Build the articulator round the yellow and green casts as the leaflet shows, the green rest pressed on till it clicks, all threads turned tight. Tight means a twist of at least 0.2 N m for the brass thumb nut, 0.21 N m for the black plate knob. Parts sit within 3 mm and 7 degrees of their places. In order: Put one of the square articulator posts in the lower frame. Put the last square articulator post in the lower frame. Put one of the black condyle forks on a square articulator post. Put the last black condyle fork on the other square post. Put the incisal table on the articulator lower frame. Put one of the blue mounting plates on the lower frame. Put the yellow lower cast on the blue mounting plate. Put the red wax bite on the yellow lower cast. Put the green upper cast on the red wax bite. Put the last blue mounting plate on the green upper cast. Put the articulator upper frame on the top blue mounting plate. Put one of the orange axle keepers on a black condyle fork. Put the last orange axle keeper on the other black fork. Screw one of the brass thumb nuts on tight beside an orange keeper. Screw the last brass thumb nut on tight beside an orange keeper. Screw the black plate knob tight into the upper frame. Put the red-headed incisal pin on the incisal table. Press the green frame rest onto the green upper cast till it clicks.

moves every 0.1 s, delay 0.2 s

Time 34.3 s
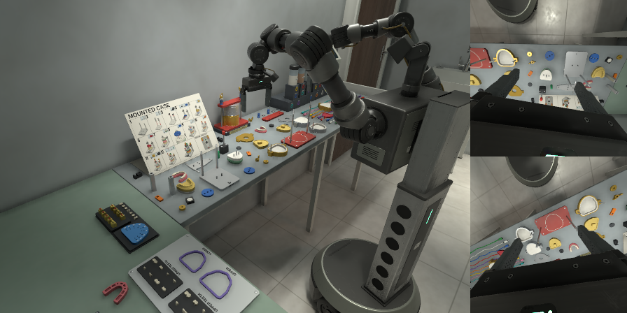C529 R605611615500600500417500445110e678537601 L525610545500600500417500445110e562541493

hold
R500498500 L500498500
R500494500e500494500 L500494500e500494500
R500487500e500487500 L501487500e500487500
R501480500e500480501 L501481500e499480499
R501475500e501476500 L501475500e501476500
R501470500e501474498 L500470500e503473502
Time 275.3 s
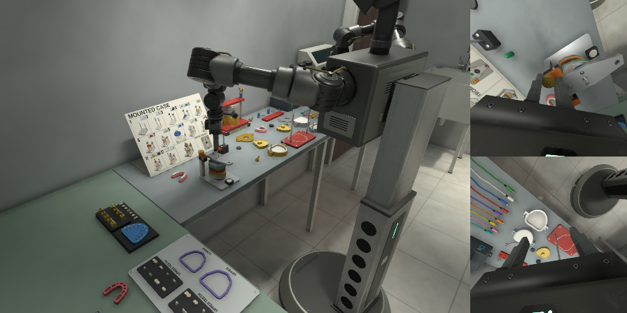C529 R636629649500600500512500401081e694541649 L483656549500600500499500400024e480556496

L501500500500500500507
hold
hold
L500500500500496500500
L499500500500478500500
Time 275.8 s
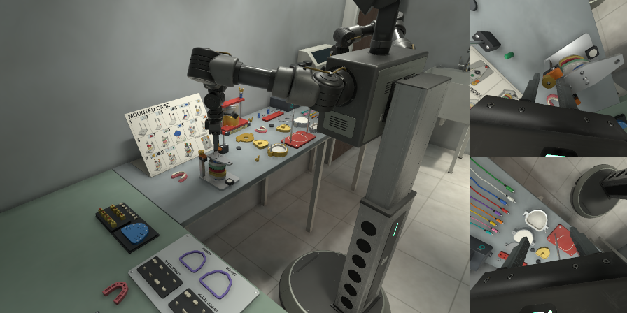C529 R636629649500600500512500401081e694541649 L483657549500600500499500400031e480556496

L499500500500459500500
L500500500500445500500
L501500499500443500500
L500500500500442500500e499505498
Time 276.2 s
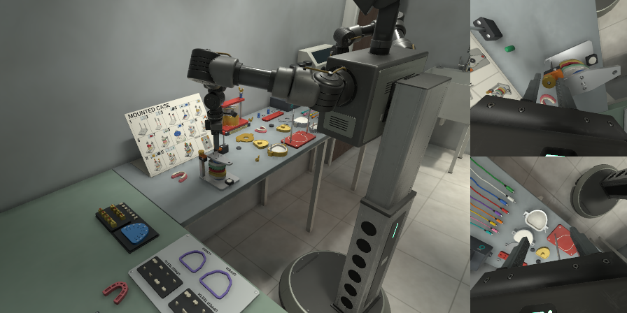C529 R636629649500600500512500401081e694541649 L483657549500600500533500405031e479558495

L500500499500441500500
L500500500500442500500
L500500500500442500500
L500500500500442500500
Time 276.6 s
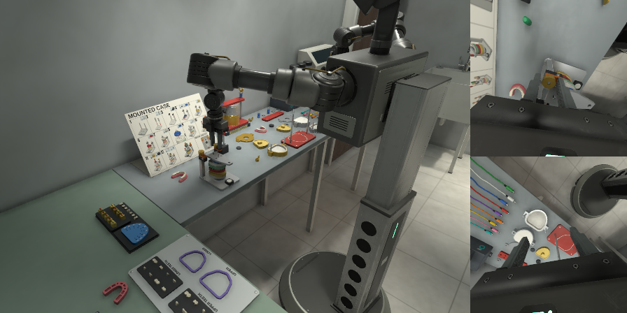C529 R636629649500600500512500401081e694541649 L483656549500600500589500454031e479561494

L500500500500442500500
L500500500500441500500e500505500
L500500500499442500500
L500499500499442500500
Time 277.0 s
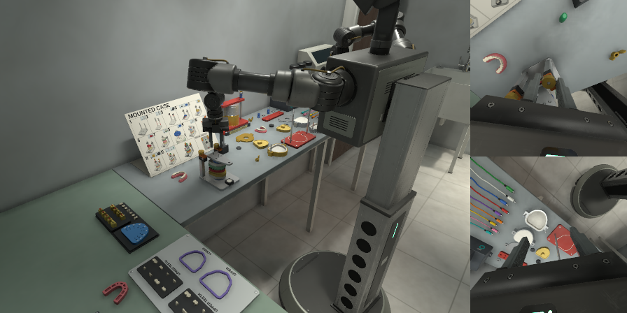C529 R636629649500600500512500401081e694541649 L483657549500600500596500528031e478564493

L500499500500442500500e500498500
L500500499500442500500
L500500500500442500500
L500501499500441500500e500502499
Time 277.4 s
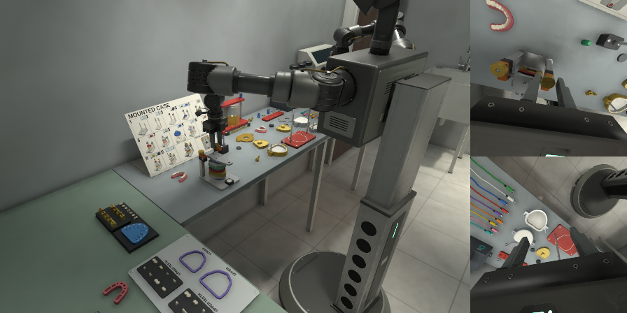C529 R636629649500600500512500401081e694541649 L483656549500600500550500586031e478564493

L500500500500441500500e501495502
L500500500499441500500
L501499500499442500500
L500500500500443500500e500499499
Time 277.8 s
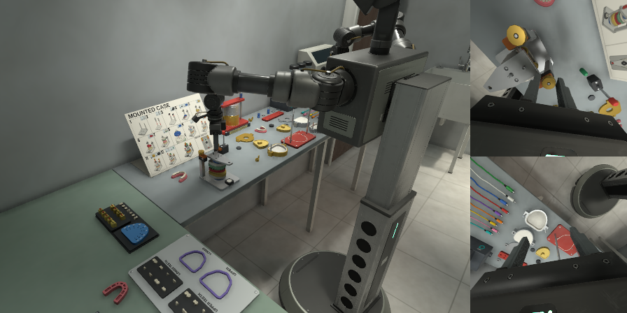C529 R636629649500600500512500401081e694541649 L483656549500600500467500594031e478563493

L500500500500446500469
L500500500500463500500e501494502
L501499500500482500500
L500500500
